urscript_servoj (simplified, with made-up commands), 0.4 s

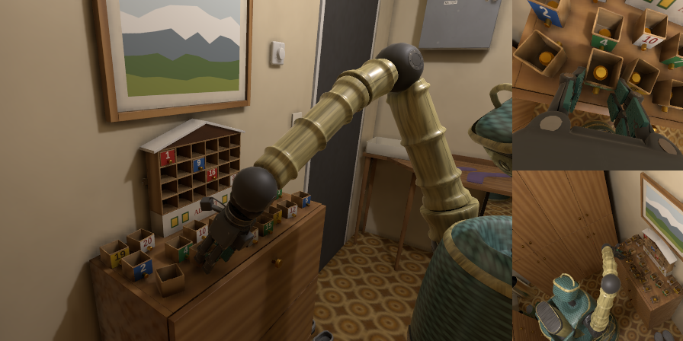R joints 156 5 47 111 -61 -56 97, 653 73 48, 47 -17 -87, -32 -95 1, 49. Torso joints 386. Camera 368 634 468, 30 -90 -32, -94 -33 3
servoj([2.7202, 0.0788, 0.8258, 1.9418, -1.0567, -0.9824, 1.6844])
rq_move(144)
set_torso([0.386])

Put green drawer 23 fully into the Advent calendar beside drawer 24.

servoj([2.7805, 0.1839, 0.7991, 1.9591, -1.0738, -1.0304, 1.6205])
rq_move(172)
